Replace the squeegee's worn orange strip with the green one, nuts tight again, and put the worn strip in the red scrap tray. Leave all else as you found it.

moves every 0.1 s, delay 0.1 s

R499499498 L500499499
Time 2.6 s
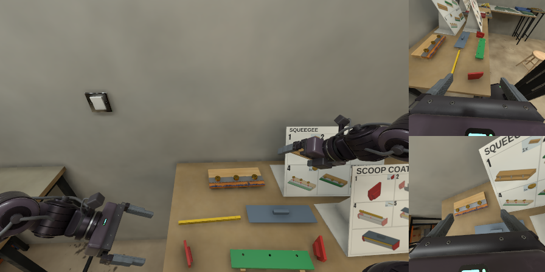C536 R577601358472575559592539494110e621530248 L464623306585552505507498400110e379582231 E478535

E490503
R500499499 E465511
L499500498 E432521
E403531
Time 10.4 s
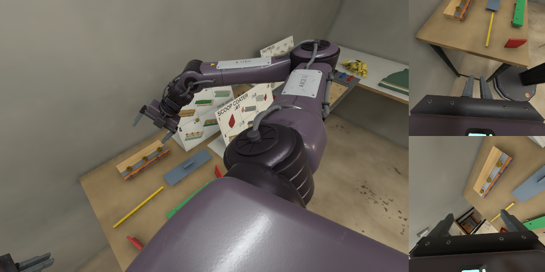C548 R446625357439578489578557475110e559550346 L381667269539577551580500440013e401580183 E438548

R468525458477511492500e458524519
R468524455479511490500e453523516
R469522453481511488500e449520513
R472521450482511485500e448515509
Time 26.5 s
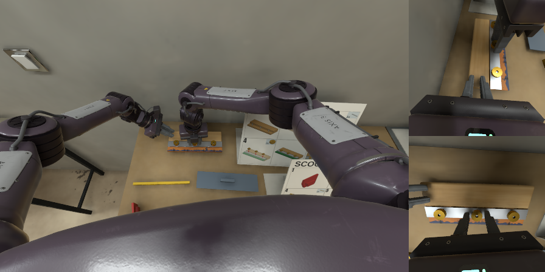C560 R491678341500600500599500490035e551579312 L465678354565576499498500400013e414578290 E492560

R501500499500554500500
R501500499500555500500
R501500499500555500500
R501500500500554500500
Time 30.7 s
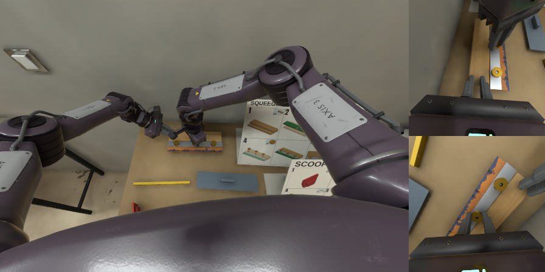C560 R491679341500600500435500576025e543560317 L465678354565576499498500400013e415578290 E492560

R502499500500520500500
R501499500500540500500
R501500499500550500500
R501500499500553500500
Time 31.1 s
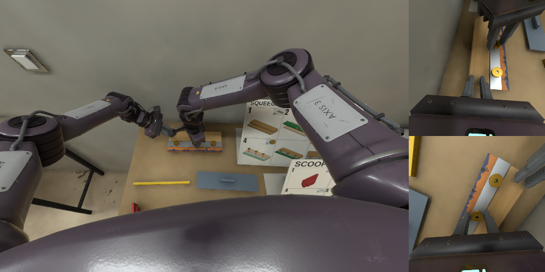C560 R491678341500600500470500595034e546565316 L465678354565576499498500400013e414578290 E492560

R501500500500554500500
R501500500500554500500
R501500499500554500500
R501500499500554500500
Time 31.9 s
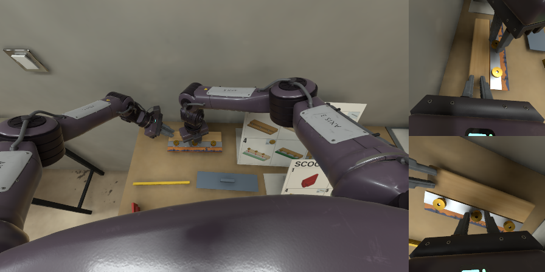C560 R491678341500600499598501521034e552578312 L465678354565576499498500400013e414578290 E492560

R500499499500554499500
R501500499500554499500
R501500499500554500500
R501500500500555500500
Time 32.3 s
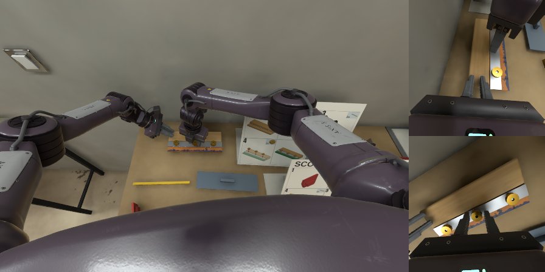C560 R491678341500600499581500442034e553584310 L465678354565576499498500400013e414578290 E492560

R501500500500555500500
R500500499501554500500e499508495
R501500499500554500500
R501500499500554500500
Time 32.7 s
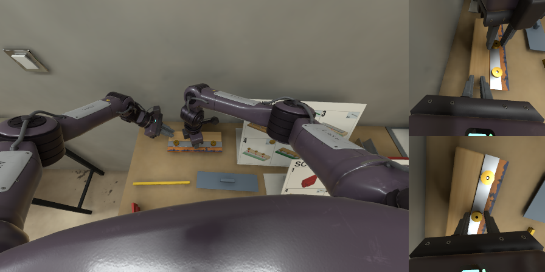C560 R490679341500600500511500401034e553589307 L465678354565576499498500400013e414578290 E492560

R501500499500554500500
R500500499500552500479
R501500500500540500500
R501499500500526500500
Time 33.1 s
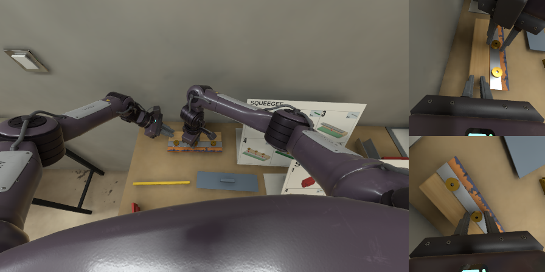C560 R491679341500600500437500423034e553593304 L465678354565576499498500400013e414578290 E492560

R500499499500513500500
hold
hold
hold
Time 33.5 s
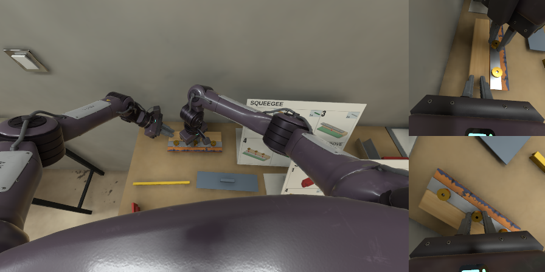C560 R491679341500600500424500435025e553594303 L464678354565576499498500400013e414578290 E492560

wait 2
R501500499500479500500
R501500499500458500500
R500500499500450500500
R500500499500447500500
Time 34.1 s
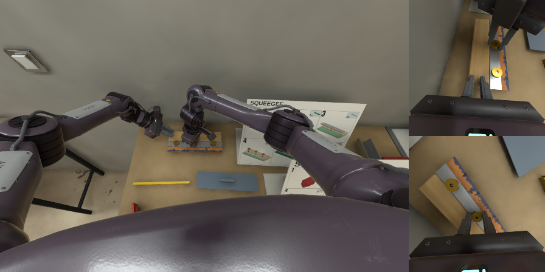C560 R491679341500600500466500406025e553591305 L464678354565576499498500400013e414578290 E492560

R500500499500446500500
R500500499500446500500
R500500499500446500500
R500500499500445500500
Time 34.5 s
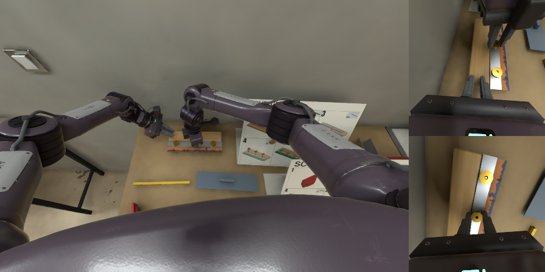C560 R490679341500600500547500412025e553587308 L464678354565576499498500400013e414578290 E492560

R500500499500445500500
R500500498500445500500e495485508
R501500498500446500500
R501500498499446500500
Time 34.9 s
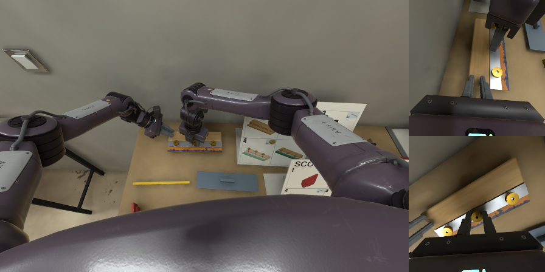C560 R490678341500600500597500476025e552580312 L464678354565576499498500400013e414578290 E492560

R501500498499445500500
R501500498500445500500
R501500498500446500500
R501500498500446500500
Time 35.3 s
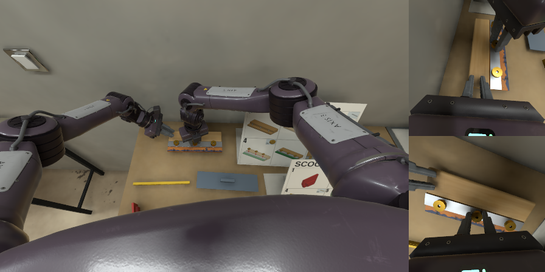C560 R490678341500600500583500556025e550574314 L465678354565576499498500400013e414578290 E492560

R501500498500445500500
R501500499500445499500
R501500499500446499500
R502499499500446500500
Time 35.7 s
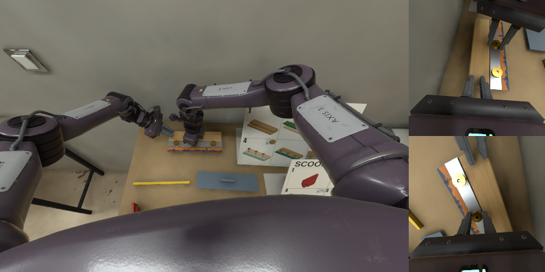C560 R490678341500600500514500599025e547568316 L465678354565576499498500400013e414578290 E492560

R502499499500445500500
R502500499500448500500
R502499499500460500500
R502499499500474500510
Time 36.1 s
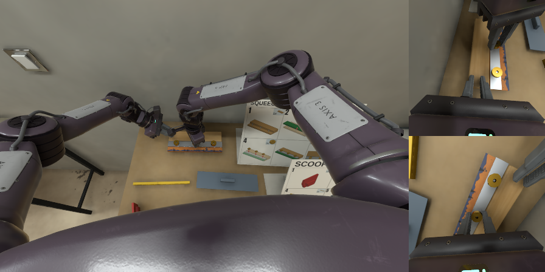C560 R491678341500600500443500582025e544562317 L465678354565576499498500400013e414578290 E492560

R501499500500488500509
hold
hold
R501499500500500500500
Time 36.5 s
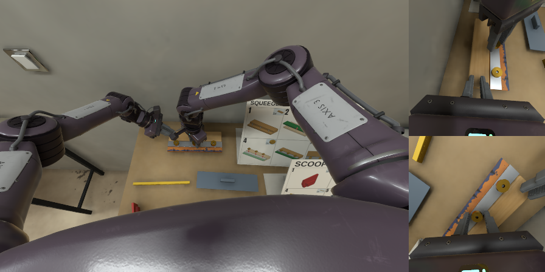C560 R491678341500600500434500575034e543561317 L465678354565576499498500400013e414578290 E492560

hold
R501500499500503500500
R501500499500521500500
R501500500500539500500
R501500500501549500500
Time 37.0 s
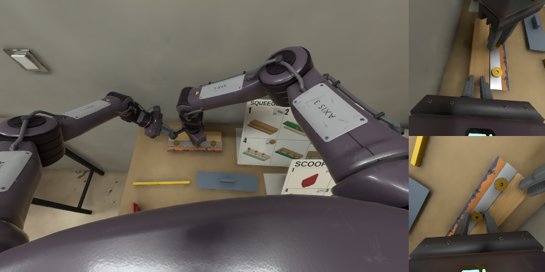C560 R491678341500600500452500588034e545563316 L465678354565576499498500400013e414578290 E492560

R501500499500553500500
R501500499500554500500
R501500500500554500500
R501500499500555500500
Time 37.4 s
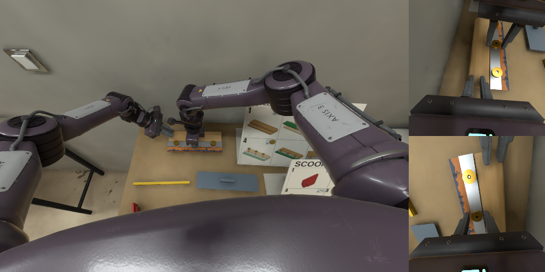C560 R490678341500600500530500595034e548571315 L465678354565576499498500400013e414578290 E492560

R501500499500555500500
R501500499500554500500
R501499500500554500500
R501500500500554500500
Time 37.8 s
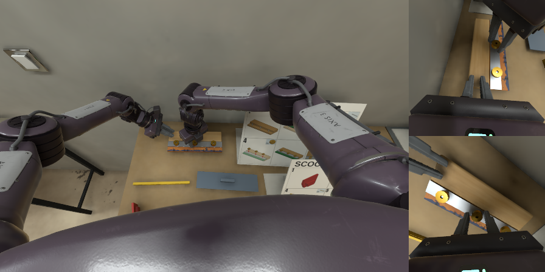C560 R491678341500600499591500541034e551577313 L465678354565576499498500400013e414578290 E492560

R501500499500554500500e499511496
R500500499500554500500
R500499500500554500500
R501500499500555499500
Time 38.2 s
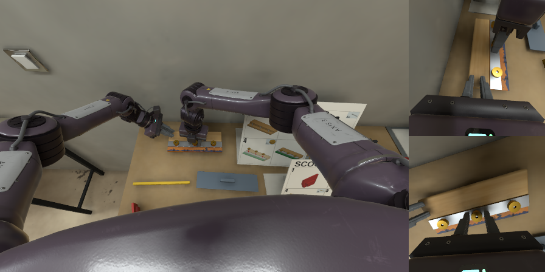C560 R490678341499600499591500460034e553582311 L465678354565576499498500400013e414578290 E492560

R501500499500555499500
R501500499500554500500
R501500499500554500500
R501500500501554500500
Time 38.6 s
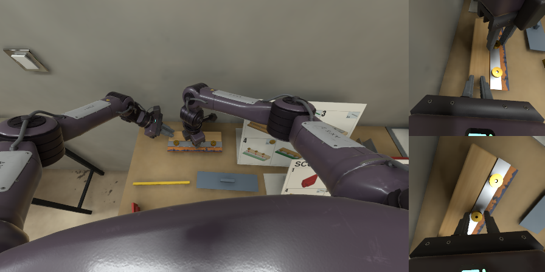C560 R491678341500600499531500405034e553588307 L465678354565576499498500400013e414578290 E492560

R501500499500554500500
R501500499500554500500
R500500499500552500479
R500499499500540500500
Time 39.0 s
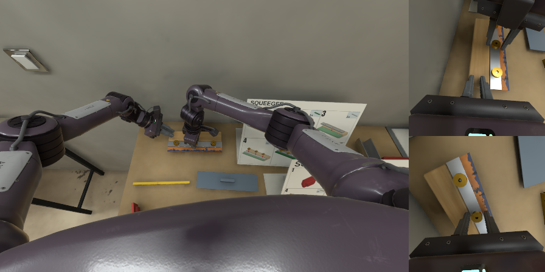C560 R491679341500600500451500413034e553593304 L465678354565576499498500400013e414578290 E492560

R501499500500526500500
R501500500500513500500
hold
hold
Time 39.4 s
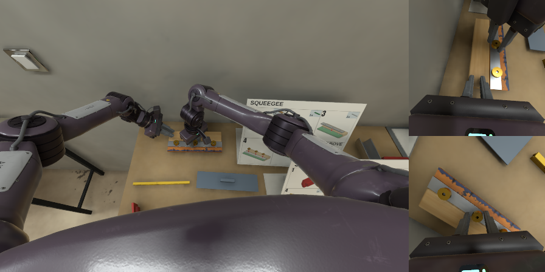C560 R491679341500600500424500435025e553594303 L465678354565576499498500400013e414578290 E492560

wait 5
R501500500
hold
hold
R501500500500480500500
R501500500500459500500
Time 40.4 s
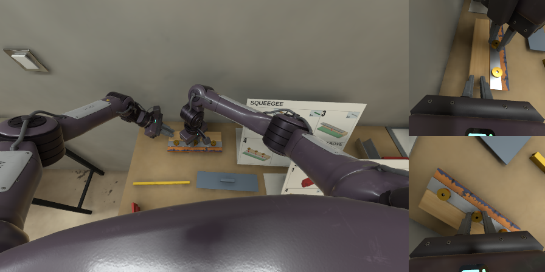C560 R491679341500600500433500425025e553594304 L465678354565576499498500400013e414578291 E492560

R501500500500450500500e499487509
R501500500500447500500
R501500500500445500500
R501500500500446500500
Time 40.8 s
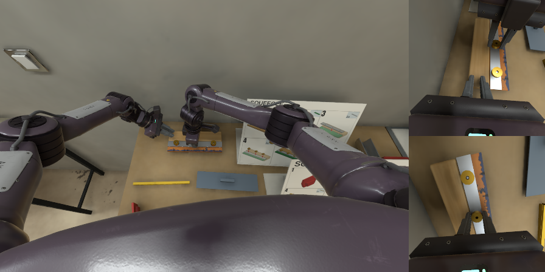C560 R491679341500600500507500400025e553589307 L465678354565576499498500400013e414578291 E492560

R501500499500446500500
R501500499500445500500
R501500499500445500500
R501500499500446500500
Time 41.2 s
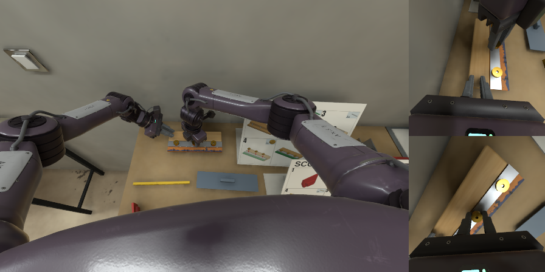C560 R491678341500600500579500439025e552584310 L465678354565576499498500400013e414578290 E492560

R501500499500446500500
R501500499500446500500
R501500499499445500500e491483507
R501500499499445500500
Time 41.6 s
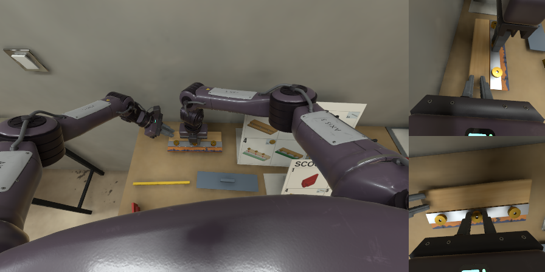C560 R491678342500600500598500517025e551577313 L465678354565576499498500400013e414578290 E492560

R501500499500445500500
R502500499500446500500
R502500499500446500500
R502500499500445500500
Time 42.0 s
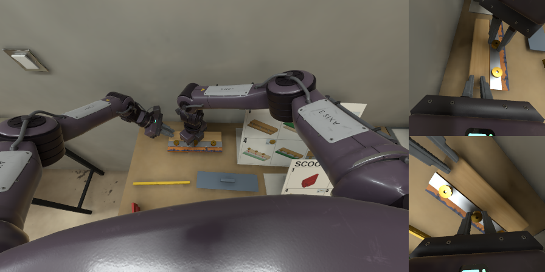C560 R491678341500600500553500585025e549571315 L465678354565576499498500400013e415578290 E492560

R502500499500446500500
R502500499500446500500
R502500500500445500500
R502500500500448500500
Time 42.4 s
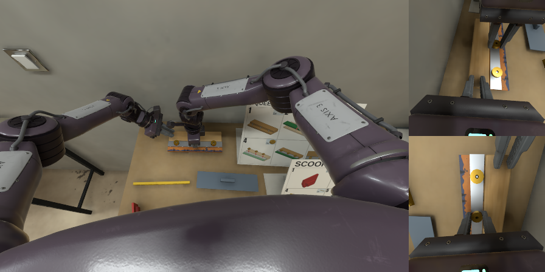C560 R491678341500600500472500596025e545564316 L465678354565576499498500400013e415578290 E492560

R502500500500460500500
R502500500500475500510
R502500500500488500509
hold
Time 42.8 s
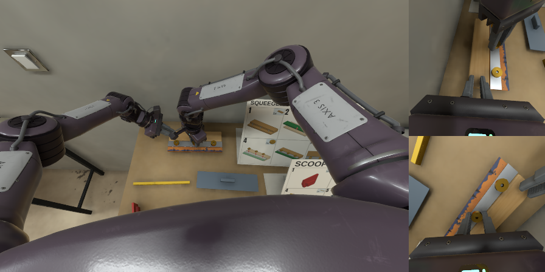C560 R491678341500600500434500576027e543560317 L465678354565576499498500400013e415578290 E492560

hold
R500499500500503500500
R500499499500520500500
R500500499500539500500
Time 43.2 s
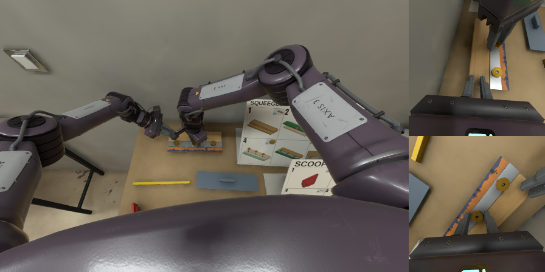C560 R491678341500600500445500583034e543561317 L465678354565576499498500400013e414578290 E492560

R501500500500550500500
R501500500500553500500
R501500499500554500500
R501499499501554500500
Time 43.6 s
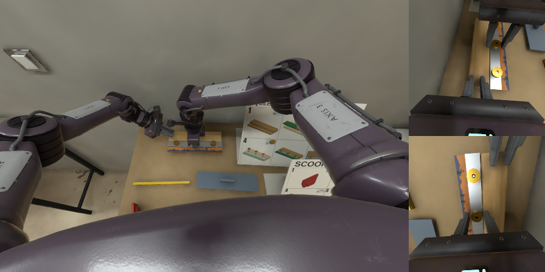C560 R491679341500600499521501598034e547568315 L465678354565576499498500400013e414578290 E492560

R501499499500554500500
R501500500500555500500
R500500500500555499500
R501500499500554500500
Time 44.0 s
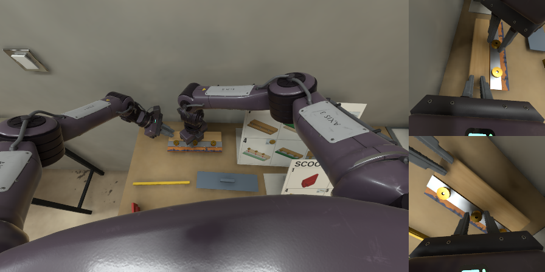C560 R491678341500600499587500550034e550575314 L465678354565576499498500400013e414578290 E492560

R501500499501554500500
R501500499500554500500
R500500499500554500500
R501500499500554500500
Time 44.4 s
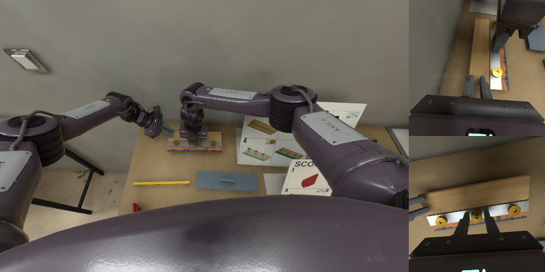C560 R491678341500600499595500469034e552581311 L465678354565576499498500400013e414578290 E492560

R501500500500555500500
R501500500500555500500
R500500499500554500500
R501500499500554499500
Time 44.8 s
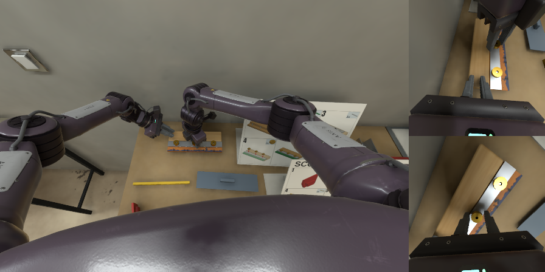C560 R491679341500600500541500409034e553587308 L465678354565576499498500400013e414578290 E492560

R501500499500554500500
R501500499500554500500e498508495
R501499500500554500500
R500499500500552500479
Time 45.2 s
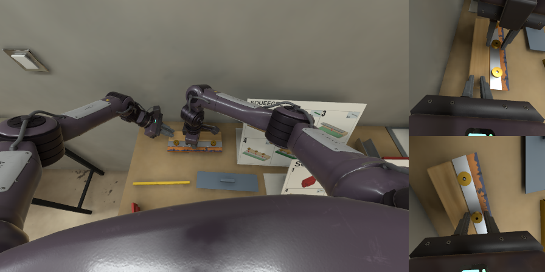C560 R491678342500600500460500409034e553591305 L465678354565576499498500400013e414578290 E492560

R501500499500540500500
R500500499500526500500
R500500499500513500500
hold
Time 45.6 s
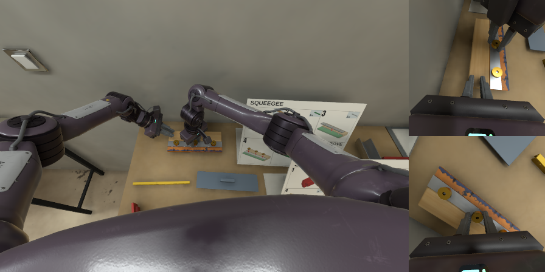C560 R491679341500600500425500434025e553594303 L465678354565576499498500400013e414578290 E492560

hold
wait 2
R501499500500479500500
R501499500500458500500
R501499500501450500500
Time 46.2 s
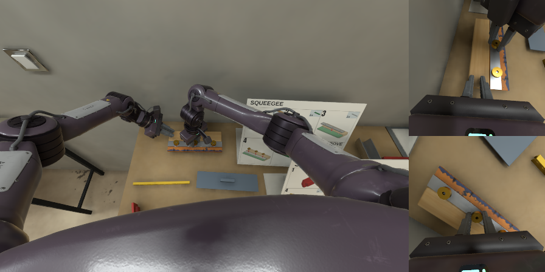C560 R491679341500600500441500419025e553592305 L465678354565576499498500400013e414578290 E492560

R501499500501447500500
R501499499500446500500
R501499499500446500500
R501499499500446500500
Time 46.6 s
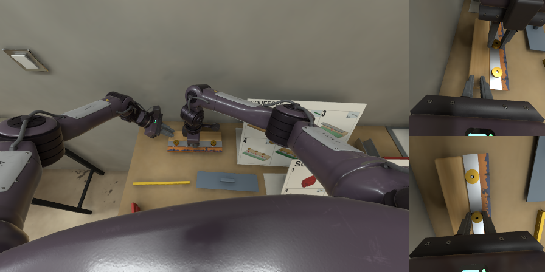C560 R491679341500600500517500402025e553588308 L465678354565576499498500400013e414578290 E492560

R501499499500446500500
R501499499500445500500e495485508
R501499499500445500500
R501499499500446500500
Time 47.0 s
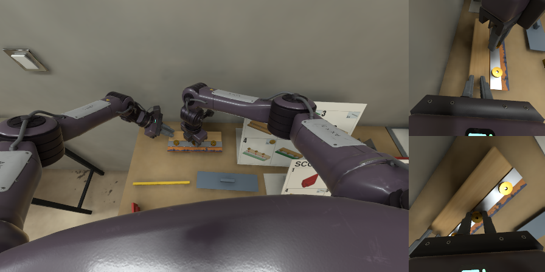C560 R491679341500600500585500447025e552582311 L465678354565576499498500400013e414578290 E492560

R501499499500446500500
R501499499500445500500
R501499499500445500500
R501499499500446500500
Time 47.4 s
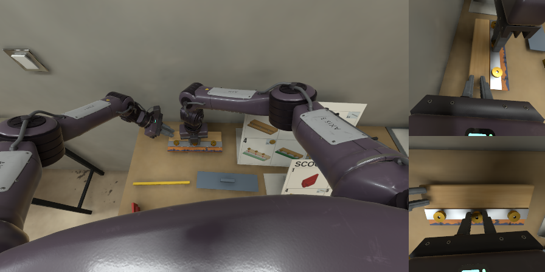C560 R491679341500600500596500528025e551576313 L465678354565576499498500400013e414578290 E492560

R501499499500446500500
R502499499500445500500
R502499499499445500500
R502499499499446500500
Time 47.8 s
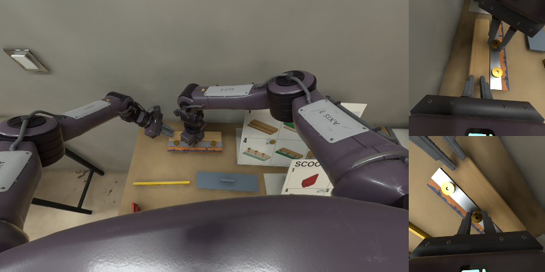C560 R491679341500600500544500590025e548570315 L465678354565576499498500400013e414578290 E492560

R502499499500446500500
R502499499500446500500
R502499499500448500500
R502499500500460499500
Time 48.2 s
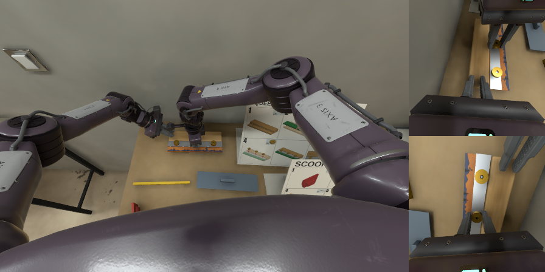C560 R491679341500600500463500593025e545563316 L465678354565576499498500400013e414578290 E492560

R502499500500474499510
R502499500500487500509
hold
hold
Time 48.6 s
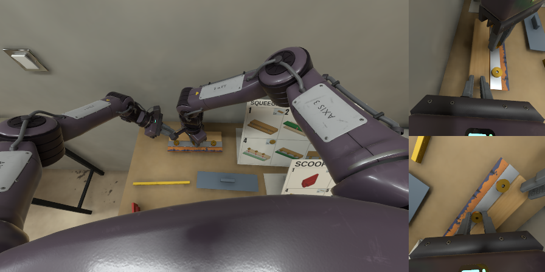C560 R491679341500600500434500575033e543561317 L465678354565576499498500400013e414578290 E492560

R500499499500505500500
R500499499500524500500
R501500500500544500500
R501500500500553500500
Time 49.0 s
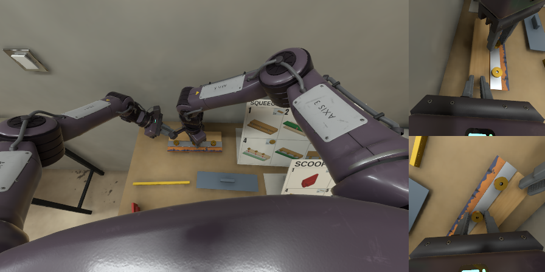C560 R491678341500600500455500589034e545564316 L465678354565576499498500400013e414578290 E492560

R501500499500554500500
R501500499501554500500
R501500499501554500500
R501500499500554500500
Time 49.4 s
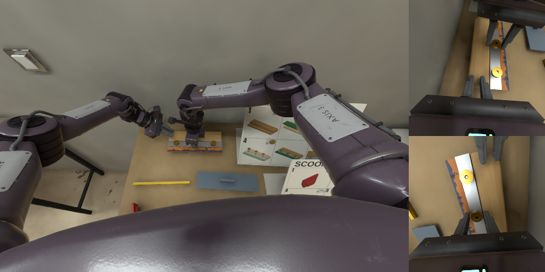C560 R491678341500600500536500593034e549571315 L465678354565576499498500400013e414578290 E492560

R501500499500554500500
R501500500500555500500e500512496
R501500500500555500500
R500500499500554500500
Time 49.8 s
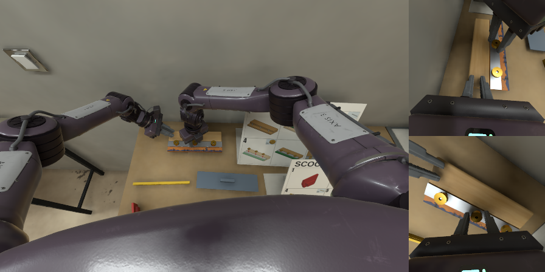C560 R491679341500600500593500536034e551577313 L465678354565576499498500400013e414578290 E492560

R501500499500554500500
R500500500500554500500
R501500499500552500479
R501500499500543500500
